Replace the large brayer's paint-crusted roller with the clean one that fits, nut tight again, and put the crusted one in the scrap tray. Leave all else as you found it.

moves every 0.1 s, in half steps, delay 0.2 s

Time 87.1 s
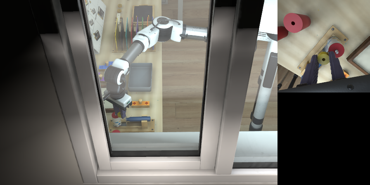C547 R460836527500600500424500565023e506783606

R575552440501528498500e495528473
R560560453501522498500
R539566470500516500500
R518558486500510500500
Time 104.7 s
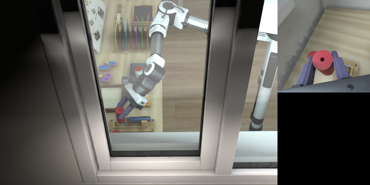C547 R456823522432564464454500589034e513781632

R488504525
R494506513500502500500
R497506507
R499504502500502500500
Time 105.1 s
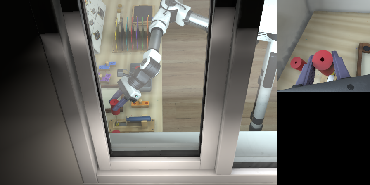C547 R451823531429563469459500591034e516782638

R500502500
hold
hold
R500506500
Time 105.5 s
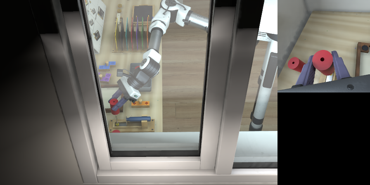C547 R450824532429563469460500592034e516782638

R500514500e500500500
R501522498
R501526498
R500538500
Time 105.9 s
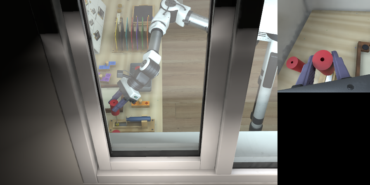C547 R450826532429563470460500592034e516782638

R500550500
R500556500
R500556500
R500544500
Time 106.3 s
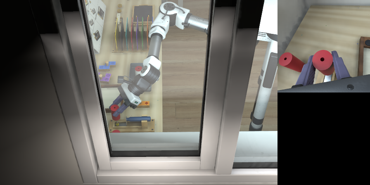C547 R450835532429563469460500592034e515787638

R502534501
R500520500
R500512500
R500506500
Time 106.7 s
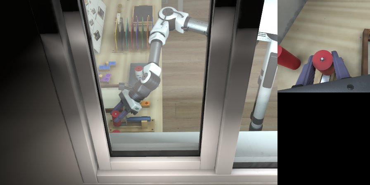C547 R450844532429563469460500592034e515794637

hold
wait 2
R500500500500500500524
hold
hold
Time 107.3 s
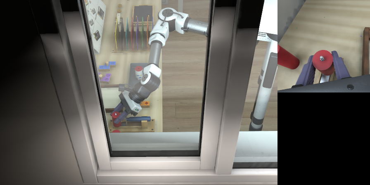C547 R450845532429563469460500592034e515795637

hold
hold
hold
hold
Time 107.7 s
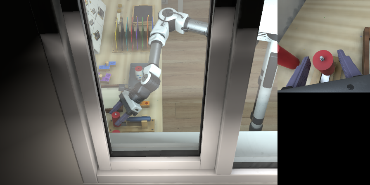C547 R450845532429563469460500592058e515795637

hold
R504486502504498495500e500474500
R508470502511494492500e500450496
R515454501518490486500e501432489
R522456495523486480497e500428480
R530466483524484478500e496436467
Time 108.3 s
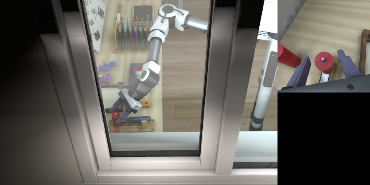C547 R451841533432567471458497591058e514790637

R540486472525482476500
R542500467524482474500
R543504465524482474496
R543504465524480474500
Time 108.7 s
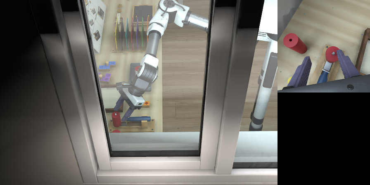C547 R458835529447582477446489584055e514777631

R543502465522480473497
R543502465519480474500
R543502465519478474500
R543504465517478473500
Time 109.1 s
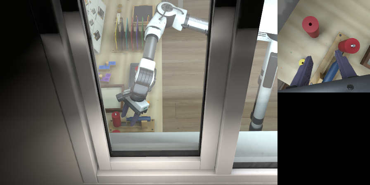C547 R467836521467593486433488573048e510774619

R542506467516478472496
R538520471515480474500
R530536479514482476500
R517544488509486482500
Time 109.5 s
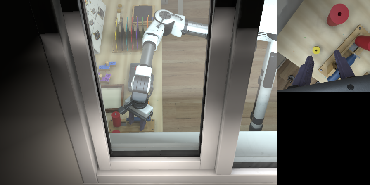C547 R476837514488599494420494560044e507775607

R506542496504492491500
R503530499502496496500
R503518499
R500510500501500498500
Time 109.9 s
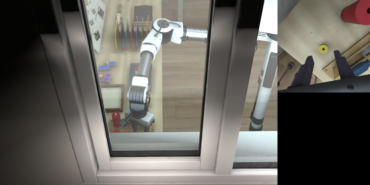C547 R480846512499600500415499553044e506781600

R499506502
hold
R500502500
hold
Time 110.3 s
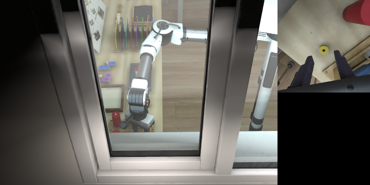C547 R480848512500600500415500552044e505783599

hold
R500518500
R500534500500500500497
R500544500
R500540500
R500530500
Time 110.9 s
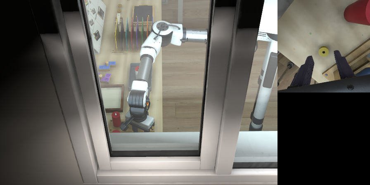C547 R480852512500600500415500552044e505784599

R500520500
hold
R500502500
R500500500500500500460
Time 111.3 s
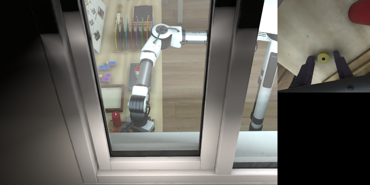C547 R480858512500600500415500552041e505788599

hold
hold
hold
hold
hold
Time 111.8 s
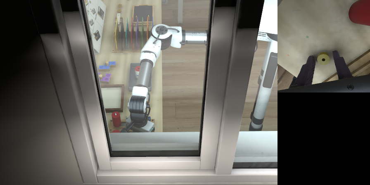C547 R480859512500600500415500552031e505788599

hold
hold
R500480500500494500500
R497458501500486500500
R489438508500476500500
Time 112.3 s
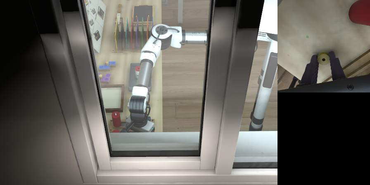C547 R480858512500600500415500552024e505788599

R478432518498468499500
R463436531498464499500
R450448540500462500500
R444454544500460500500
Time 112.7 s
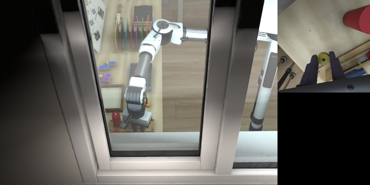C547 R476845515500600500406500535024e505783600

R444458544500460500500
R445458545500462500500
R445458545500462500500
R450462540500464500500
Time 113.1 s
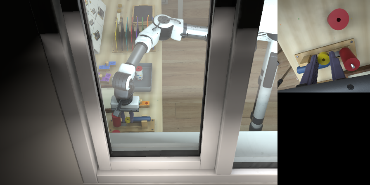C547 R465836524500600500400500507024e506780604

R458468533499470502500
R471480524499478502500
R482488516500486500500
R489496508500492500500
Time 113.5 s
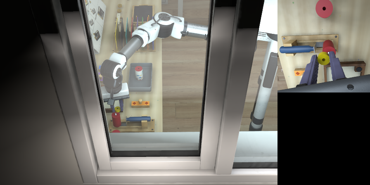C547 R455828532500600500402500483024e507778606

R494500504500496500500
R497504501
R500504500500498500500
hold
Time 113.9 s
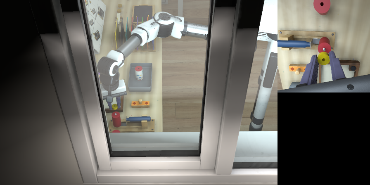C547 R453827534500600500403500477024e507777606

hold
hold
R500514500
R499528502
R497536501
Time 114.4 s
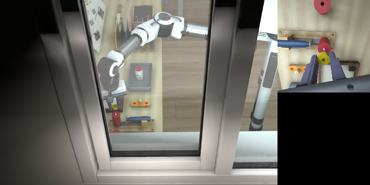C547 R453828534500600500403500477024e507778606

R497534501
R500526500
R500516500
R500510500
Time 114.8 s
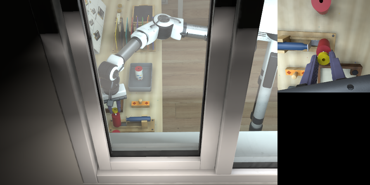C547 R452834534500600500403500476024e506781607

R500510500
R500508500
R500502500500508500500
R500502500500546500500
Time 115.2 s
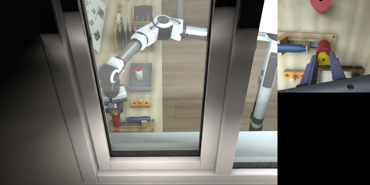C547 R452837534500600500403500477024e506782607

R500502500501586498500
R500502500503608499500
R500502500503612499500
R500502500502612501500
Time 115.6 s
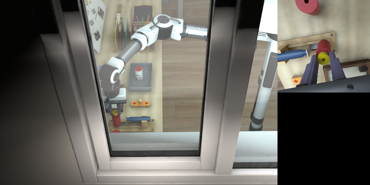C547 R452837534500600500400500508024e506781607

R500502500500612500500
R500502500501612498500
R500502500503610499500
R500502500503610499500
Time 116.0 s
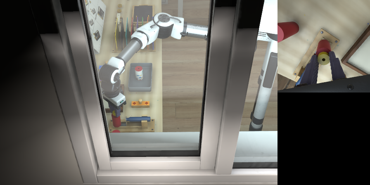C547 R452837534500600499438500579024e507779607

R502502501503612499500
R500502500501612498500
R500502500501612498500
R500502500503612499500
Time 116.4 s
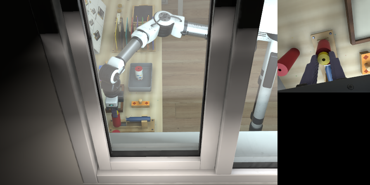C547 R453837534500600500515500599024e507776607

R500502500503612499500
R500502500503612499500
R500502500501612498500
R500502500501612498500
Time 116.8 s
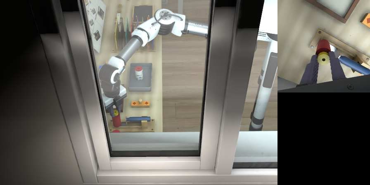C547 R452837534499600500582501557024e508773606

R500502500501604498510
R500502500501566498500
hold
R500502500501504498500
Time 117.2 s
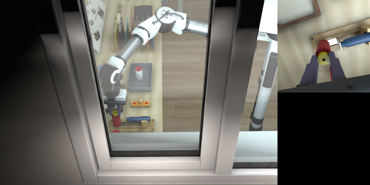C547 R452837534499600500598501481024e509770605

hold
hold
hold
hold
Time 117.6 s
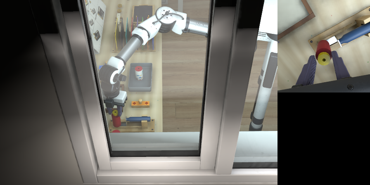C547 R452838534500600500595500470034e509770604

R501500498500454500500
R500500500498408499500
R500500500497388501500
R499500502497388501500
R500500500499388502500
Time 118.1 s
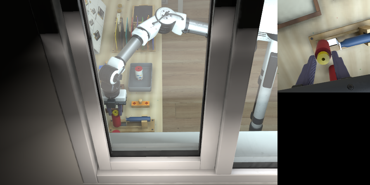C547 R453837534500600500600500502034e508771605

R500500500500388500500
R500502500500388500500
R500500500497388501500
R501500503497388501500
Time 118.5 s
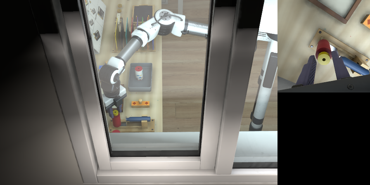C547 R452838534500600500567500574034e507774606

R500500500498388499500
R500500500500388500500
R500500500499388502500
R500500500497388501500
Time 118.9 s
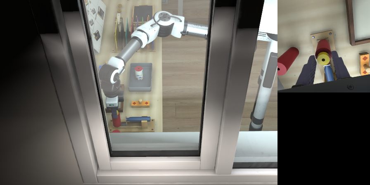C547 R452837534500600500491500600034e507777607

R500500500498388499500
R500500500498388499500
R500500500500388500500
R500500500499388502500
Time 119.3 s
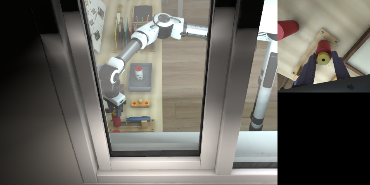C547 R452837534500600500421500561034e506780607

R500500500497388501500
R500500500498388499500
R500500500498388499500
R500500500498388499500
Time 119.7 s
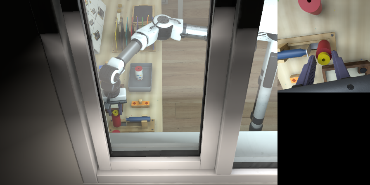C547 R453837534500600500401500484034e506782607

R500500500497388501500
R500500500499388502500
R500500500499388502500
R500498500500388500500
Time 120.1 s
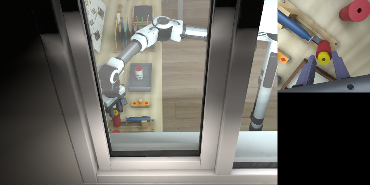C547 R453837534500600500444500417034e506784607

R500500500498388499500
R500500500498388499500
R500500500500394500500
R500500500500432500500
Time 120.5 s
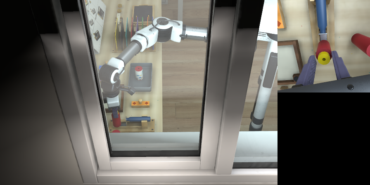C547 R452837534500600500523500403034e506785607

hold
hold
R500500500500500500466
hold
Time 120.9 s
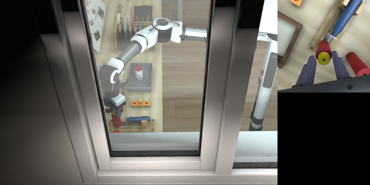C547 R453837534500600500567500426034e506786607

hold
hold
hold
hold
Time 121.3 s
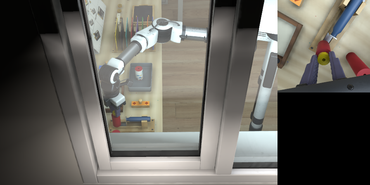C547 R453837534500600500567500426024e506786607

R500500500500508500500
R500500500500546500500
R500500500502588501500
R500500500502608501500
R500500500502612501500
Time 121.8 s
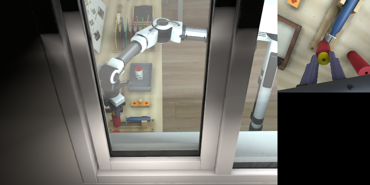C547 R453837534500600500557500418023e506786607

R500500500500614500500
R500500500500614500500
R500500500503612499500
R500500500503612499500
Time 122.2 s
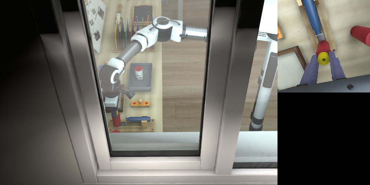C547 R452837534500600500480500402023e506784607

R502500501501614498500
R502500501501614498500
R500500500503612499500
R500500500503612499500
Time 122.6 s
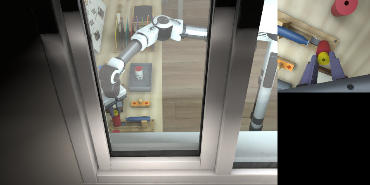C547 R452837534500600500414500449023e506782607

R500500500501614498500
R502500501501614498500
R502500501501614498500e500496500
R500500500503612499500
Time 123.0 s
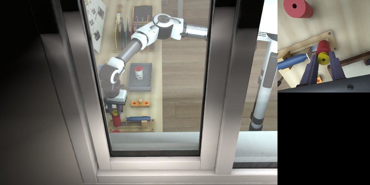C547 R452837534500600500404500528023e506780607

R500500500503612499500
R501500498501614498500
R501500498500614500500
R500500500502614501500
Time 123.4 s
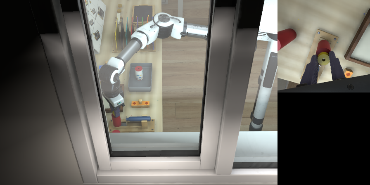C547 R452837534500600500456500590023e507779607

R500500500503612499500
R500500500501612498500
R500500500500614500500
R500500500502614501500
